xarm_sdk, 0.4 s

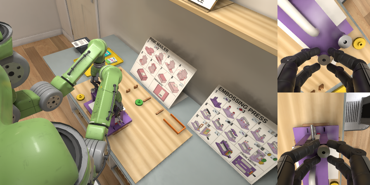R 390 105 155, -1 0 -100, -100 3 1, 13, tips 19 -14 147, 18 14 146, -18 14 146, -18 -15 146. L 446 294 156, 0 0 -100, -71 71 0, 13, tips 19 15 147, 18 -15 146, -18 -14 147, -18 14 146. Base. Camera 116 -341 895, 47 47 -74, 77 -63 9
right.set_servo_cartesian([390.3, 105.3, 155.4, 179.6, -0.1, -91.5])
right.set_gripper_position(84)
right.move_thumb(18.7, -14.4, 146.8)
right.move_index(18.4, 14.1, 146.4)
right.move_middle(-18.4, 14.1, 146.3)
right.move_ring(-18.4, -14.6, 146.4)
left.set_servo_cartesian([445.8, 294.2, 156.1, -179.8, 0.0, -135.2])
left.set_gripper_position(90)
left.move_thumb(18.7, 14.5, 147.0)
left.move_index(18.4, -14.8, 146.5)
left.move_middle(-18.4, -14.3, 146.6)
left.move_ring(-18.4, 14.3, 146.4)
base.move(0.0, 0.0, 0.0)

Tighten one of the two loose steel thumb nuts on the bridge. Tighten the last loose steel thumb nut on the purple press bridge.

right.set_servo_cartesian([389.6, 104.6, 154.1, 179.9, -0.2, -40.6])
right.move_thumb(18.7, -14.1, 146.1)
right.move_index(18.4, 14.4, 146.5)
right.move_middle(-18.4, 14.3, 146.2)
right.move_ring(-18.4, -15.6, 146.5)
left.set_servo_cartesian([444.6, 293.7, 155.3, -179.9, -0.1, -86.5])
left.set_gripper_position(91)
left.move_thumb(18.7, 14.5, 146.2)
left.move_index(18.4, -14.4, 146.3)
left.move_middle(-18.4, -14.2, 146.4)
left.move_ring(-18.4, 14.6, 146.5)
base.move(0.0, -0.1, 0.0)
